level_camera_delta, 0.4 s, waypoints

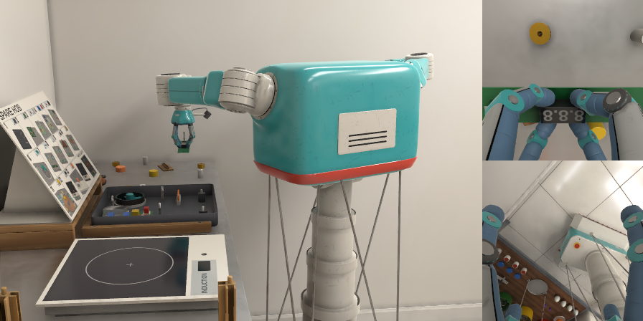R 340 369 1924, 0 100 -1, 12 -1 -99, 126, tips 0 -73 123, 72 0 123, 0 72 123, -72 0 123. L -208 397 1872, 0 100 0, 76 0 -65, 23, tips 0 19 123, 19 0 122, 0 -18 122, -18 0 122. Base. Camera 1296, 0 24 97, 100 0 0

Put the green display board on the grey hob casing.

R501499499 L501499499500500500485t500486493i482499491m500517491r517499491 B442496527
